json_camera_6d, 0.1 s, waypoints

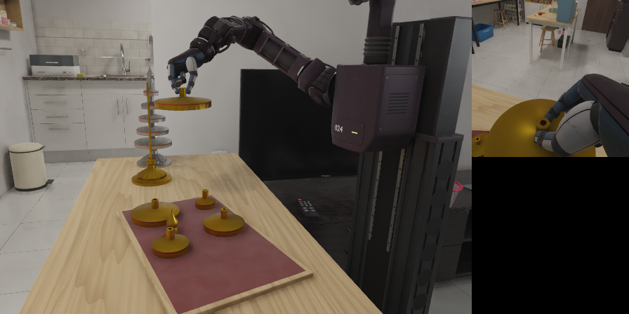R -124 -158 810, 9 94 -32, -98 3 -19, 5, tips 13 27 104, 13 51 105, 5 38 54, -9 36 48, -18 35 43. Base. Camera 372, 2 -96 -27
{"arm": {"position": [-0.124, -0.158, 0.810], "rotation": [0.164, -0.334, -0.928, -0.982, 0.034, -0.186], "gripper": 0.005, "thumb": [0.013, 0.027, 0.104], "index": [0.013, 0.051, 0.105], "middle": [0.005, 0.038, 0.054], "ring": [-0.009, 0.036, 0.048], "little": [-0.018, 0.035, 0.043]}, "base": [0.000, 0.000, 0.000]}

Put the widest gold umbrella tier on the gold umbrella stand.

{"arm": {"position": [-0.166, -0.210, 0.865], "rotation": [0.131, -0.331, -0.934, -0.989, 0.024, -0.147], "gripper": 0.000, "thumb": [0.014, 0.034, 0.102], "index": [0.014, 0.044, 0.103], "middle": [0.005, 0.037, 0.054], "ring": [-0.009, 0.036, 0.048], "little": [-0.018, 0.035, 0.044]}, "base": [0.000, 0.000, 0.000]}
